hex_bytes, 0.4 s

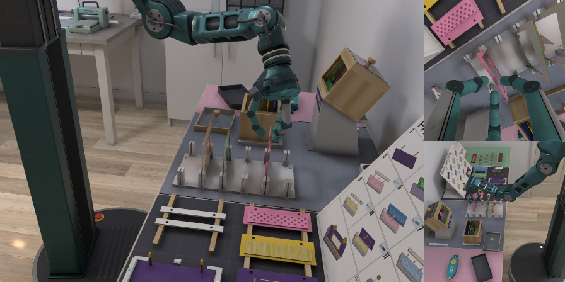R 150 400 772, -1 100 0, -36 0 93, 26, tips 0 -21 153, 18 11 153, -19 11 153. Base. Camera 535, 1 49 87, 100 -3 0

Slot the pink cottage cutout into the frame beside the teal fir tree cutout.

8097E881F800800800D28800800800800800800800800800800800800
